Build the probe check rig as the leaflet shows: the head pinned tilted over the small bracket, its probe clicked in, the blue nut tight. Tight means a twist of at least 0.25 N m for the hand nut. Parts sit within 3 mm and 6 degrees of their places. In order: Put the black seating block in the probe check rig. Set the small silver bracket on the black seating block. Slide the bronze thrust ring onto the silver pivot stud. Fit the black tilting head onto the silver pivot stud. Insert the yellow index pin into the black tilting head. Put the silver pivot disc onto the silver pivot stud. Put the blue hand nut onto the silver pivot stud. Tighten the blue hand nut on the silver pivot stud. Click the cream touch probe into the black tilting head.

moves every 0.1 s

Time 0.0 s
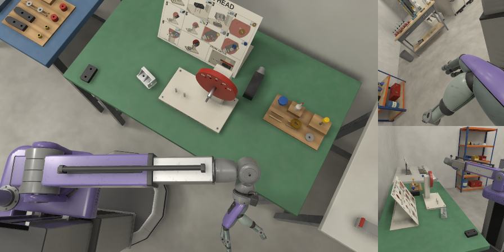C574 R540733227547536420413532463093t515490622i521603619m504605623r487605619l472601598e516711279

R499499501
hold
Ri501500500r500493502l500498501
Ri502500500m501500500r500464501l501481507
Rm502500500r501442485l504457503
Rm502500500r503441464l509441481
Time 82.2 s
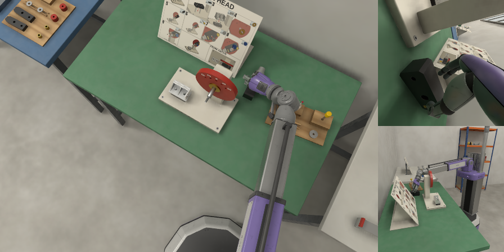C574 R570785383513581558409487540061t515508622i524585623m506586623r492531578l482532570e582742322

R500512498t500502500
Rt500499500i500499500
Rt500505500i500496501m500496500r500500498l501500499
R500499498t499502500i500500501m501499500r499500500l501500501
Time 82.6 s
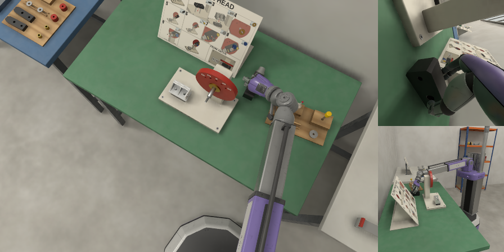C574 R570787383514581558409487540056t515511622i524582623m506583623r492531577l482532569e581745322

Ri500501500
Rt500499500r500500501
Rt500502499m500496500
Rt500505500i500497500m500495500
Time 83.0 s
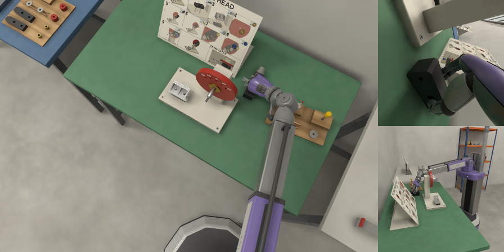C574 R570787383514581558409487540055t515513622i524584623m507581623r491531578l482532571e581745322

Ri500496500m500495500
Ri500496500m500495500
Ri500496500m500495500
Rt500501500i500496500m500495500
Rt500502500i500496500m499500500
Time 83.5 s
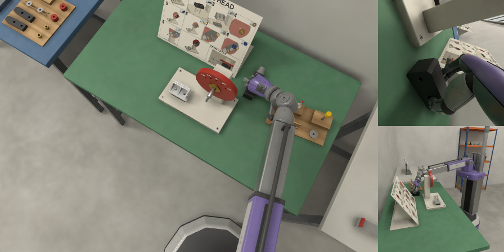C574 R570787383514581558409487540045t515517622i524579623m507576623r492531579l482532571e581745322

Rt500503500i500495500m500501500
Rt500503500i500499500
Rt500501500i500499500m500499500
Rt501517496i499490499m500490498r500499497l501500498
Rt503533488i498481496m499482494r500499496l501499497
Rt505542481i498475494m499477491r500499496l502499496
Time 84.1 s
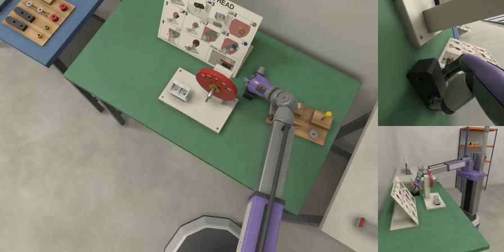C574 R570787383514581558409487540039t515520622i523574623m506574623r492531576l482532569e581745322

Rr500499496l502499496
Rt505543480i498477494m499477491r500499496l502500496
Rr500499496l501499496
Rr500499496l501499496
Rt506543480r500499496l501500497
Rr500499496l500500498
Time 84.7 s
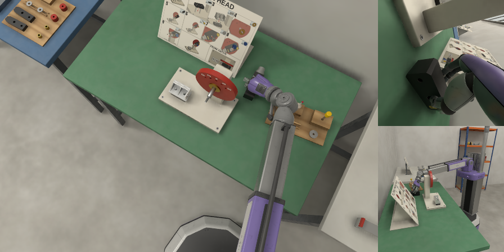C574 R570787382514581557409487540038t515520622i524573623m507573622r492529570l484530560e581745322

Rr500499496l500500498
hold
R500498500r500500496l500501499
R500495500
R500491497501501501500
R498482486500505506500
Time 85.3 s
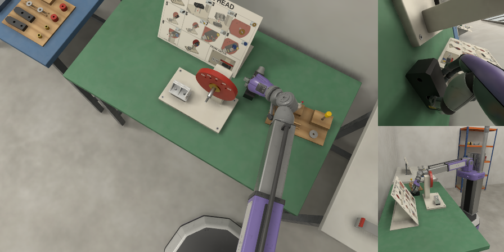C574 R570787383514581557409487540038t516520622i524573623m507573622r492528566l483531558e581744321

R497474472498509512500i497477495m499478492r500501497l501500499
R497472463497512515500
R499474460497513516500
R502479461498513516500
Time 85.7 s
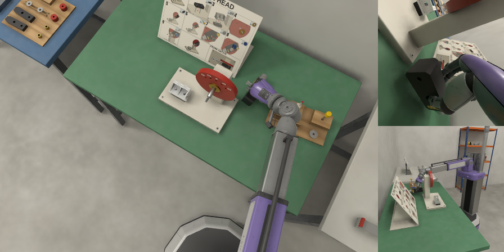C574 R568778371508584554419474553038t517519622i524572623m507572623r492529564l483531556e580739308

R506481461499513516500
R508483462499514516500
R509484464498514516500t503545478m499480492
R511485465498514515500
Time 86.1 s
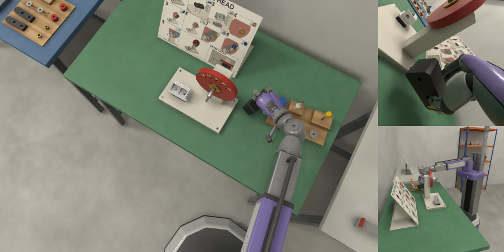C574 R570772357499586552438459567038t517519622i524572623m507572623r493529564l483531556e581737291

R512486467499514515500t502544479i498478494
R513487469500513515500
R513487471500513516500
R513488473499513517500
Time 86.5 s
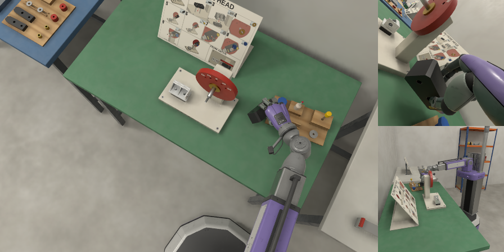C574 R574769346492585552457450575038t514519622i524571623m508572623r493529564l483531556e582736277

R512489475499512516500t506545479i497481495m498480492
R511491481499510514500
R508492486500507511500
R505494492500504506500
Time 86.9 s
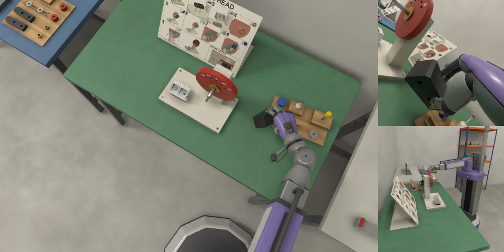C574 R578766338483583553479444580038t513519622i524571623m507572623r493529564l483531556e584736268

Rt508546478i498480495
hold
hold
hold
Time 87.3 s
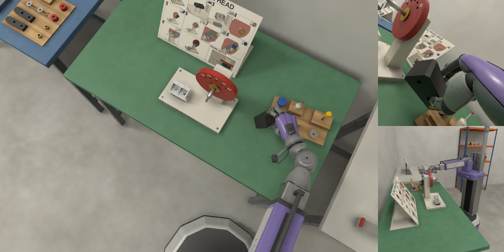C574 R579765337481582553483444581038t514519622i524571623m507572623r493529564l483531556e584736267

B499505500
B497515500
B496526500
B494536500
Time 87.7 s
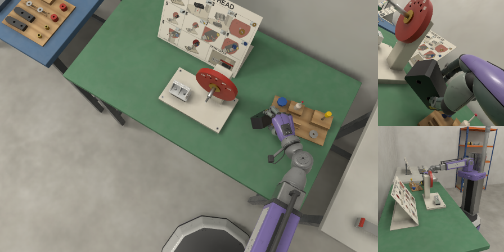C574 R573765337481582553483444581038t514519622i524571623m507572623r493529564l483531556e578736267

R498497499 B493545500
B491554500
B490561500
B489565500
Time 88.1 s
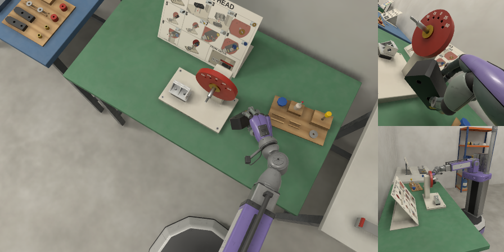C574 R552765336481582553483444581038t514519622i524571623m507572623r493529564l483531556e557736266

B489569500
Rt508546478i497480495 B489570500
B489571500
B489569500
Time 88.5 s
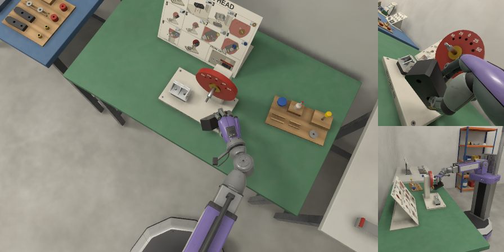C574 R526765335481582553483444581038t515519622i524571623m507572622r493529564l483531556e528736265

B489563500
B490558500
B491551500
B493543500
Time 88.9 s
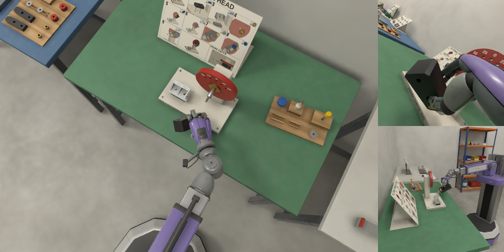C574 R498765334481583553483444581038t516518622i524572623m507571622r493529564l483531556e503736264

B495532500
B497521500
B498510500
hold
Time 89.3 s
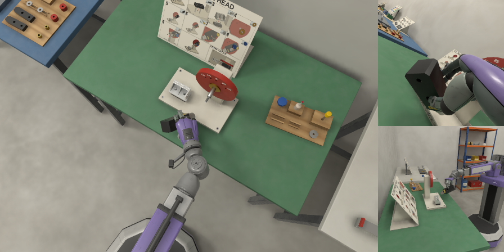C574 R488765333481583553483444581038t516518622i524572623m507571622r493529564l483531556e494736263

hold
hold
hold
hold
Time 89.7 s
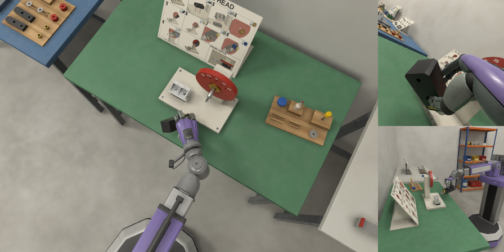C574 R488765333481583553483444581038t516518622i524572623m507571622r493529564l483531556e493736263

hold
R501497498500501504500
R501497498500503509500
R502497498499505514500
R503496498499506517500
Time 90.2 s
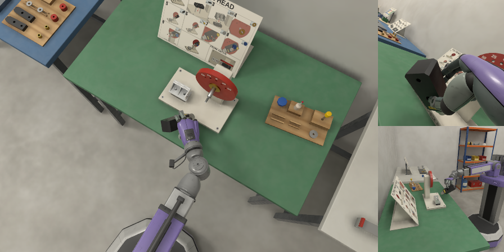C574 R488765333475581554491443582038t516518622i524572623m507571622r493529564l483531556e494737263

R504496498499507519500
R504496498499507520500
R505497498499506520500
R505496498499506520500
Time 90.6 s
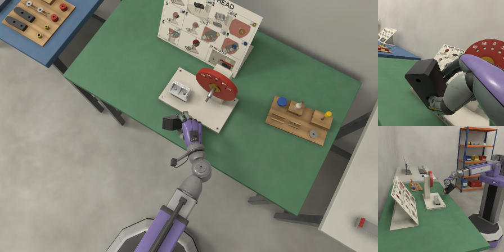C574 R489764333462574555510444582038t516518622i524572623m507571622r493529564l483531556e496740262

R506496498499505520500
R505495498500505520500
R506495498500505520500
R506495498500504521500
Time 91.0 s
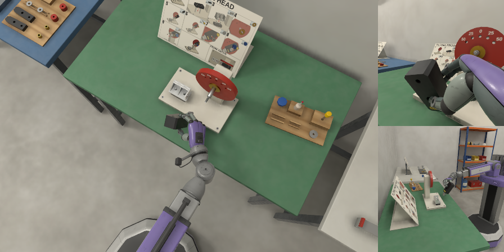C574 R491763333446561558532451581038t515519622i523571623m507571622r493529564l483531556e498743261

R506495497500503521500t506546478m499481493
R507495497501503521500
R507494497501503521500
R508492498501502521500
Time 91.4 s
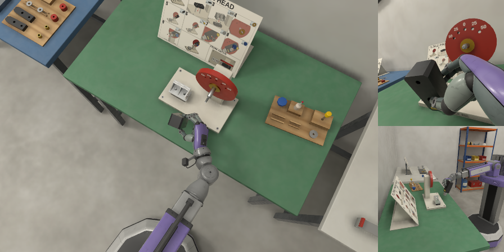C574 R493761332434544561548461579038t513519622i523571623m507572622r493529564l483531556e501747260

R509491498501501521500
R510491498502501520500
R511490498502500520500
R512489498502500521500
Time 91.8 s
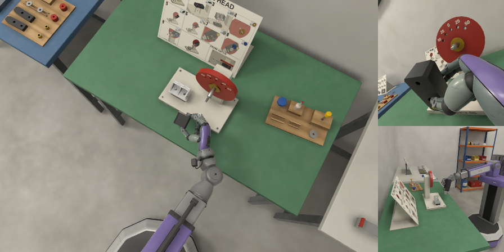C574 R495759332427526563556472578038t512519622i523571623m507572623r493529564l483531556e504750259

R514487499502500521500
R515486499503500521500t511545478
R517485500503500521500
R519485501502499521500
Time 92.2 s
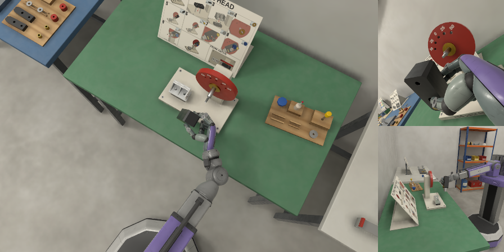C574 R501754332422504563562486577038t512519622i523572623m507572623r493529564l483531556e509753260

R520485502501499521500
R522485504501499521500
R520487506501500517500
R517489508501500512500
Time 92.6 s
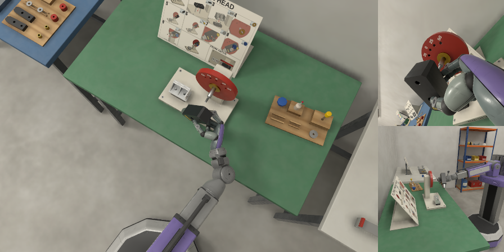C574 R509748333424482562563501578038t513519622i523572623m507572623r493529564l483531556e514754262

R509493506501500507500
hold
Rt511545478i498478494m498479492
hold
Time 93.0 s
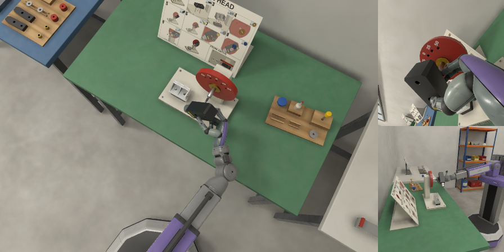C574 R512746335425475561562506578038t514520622i523572623m506572623r493529564l483531556e516754264

hold
R500498499m500480493
hold
R501498501503500502500
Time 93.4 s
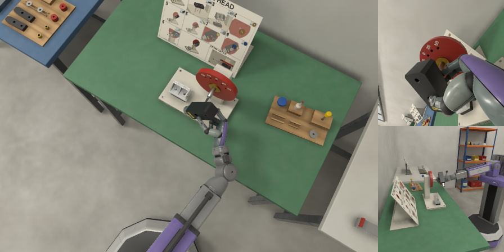C574 R512746335425475562562506578038t516520622i523573623m505572622r493529564l483531556e516754264

R502498503506500504500
R503498505508499506500
R503499505508499507500
R503499505508499507500
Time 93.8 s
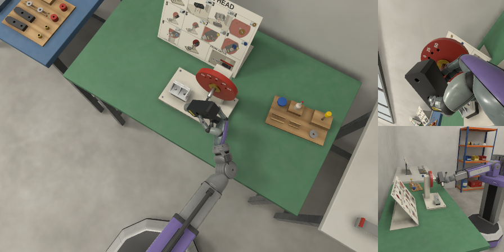C574 R514746337427465558561503579038t516520622i523573623m505572622r493529564l483531556e517759268

R503498505507500505500t506544478
R503497505
R503498504
R502498504
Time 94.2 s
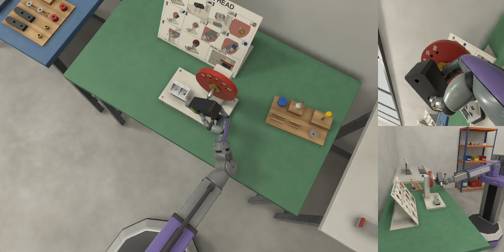C574 R515746339428459556561500579038t515520622i523573623m505572623r493529564l483531556e518762271

R502497504
R502497505
R503497505
R503498505
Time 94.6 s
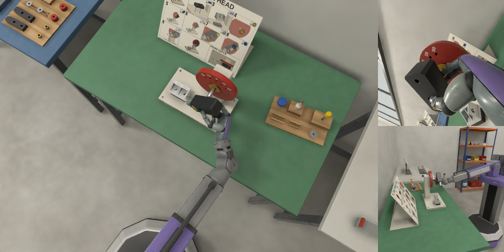C574 R516746341428459556561500579038t515520622i523573623m505572623r493529564l483531556e519762273

R503497505
R503497505
R503497505
R502498504
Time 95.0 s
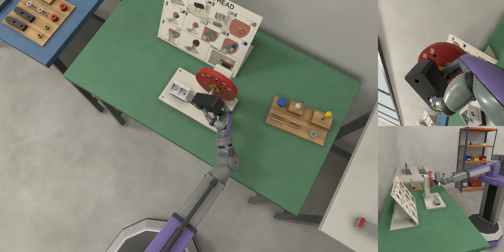C574 R518746344428459556561500579038t515520622i523573623m505572623r493529564l483531556e521762275

R502498504
R502497505
R503497505
R503497505
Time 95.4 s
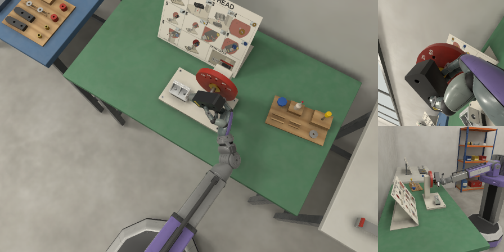C574 R519746345428459556561500579038t515520622i523573623m505572623r493529564l483531556e522762277

R503497504
R503498504
hold
hold
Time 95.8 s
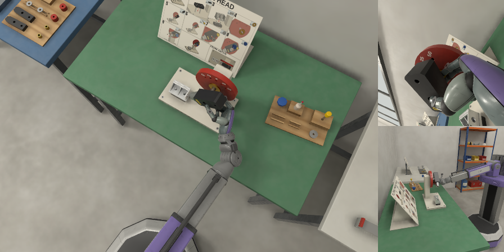C574 R520746347428459556561500579038t515520622i523573623m505572623r493529564l483531556e523762279

hold
R500498499
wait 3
R500499500t504529490i499486497m501488496r500500499
R501499500499499501500t501505499i500498499m500498499r500500499
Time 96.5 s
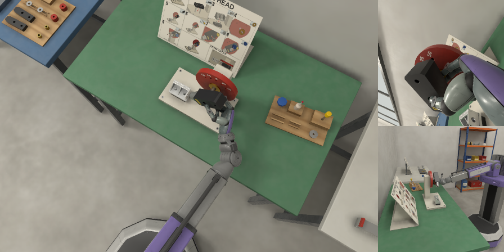C574 R520746347428459556561501579038t515519622i523573623m505572623r493529564l483531556e523762279

Rt500499500i500501500m500501500r499500500
Rr499500500
Rt501501500i500501501m500502500r500500499
R500500500500501500500t501501500i500501500r500500499
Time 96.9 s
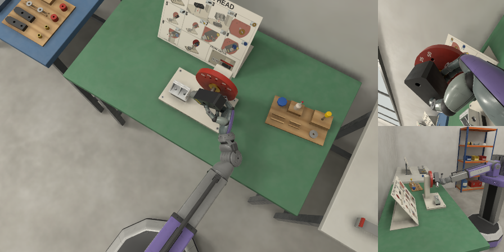C574 R520746347428459556561502579042t514516622i523574623m505573623r492529564l483531556e523762279

R500503498496505502500t501498499i500504500m500505499
R500507495490510505500t501494499i500508500m500510499r500501506l499501504
R500509492486513508500t501494500i500508500m501512499r499501506l500500505
R499508491485514509500t500498501m501508500l500501509
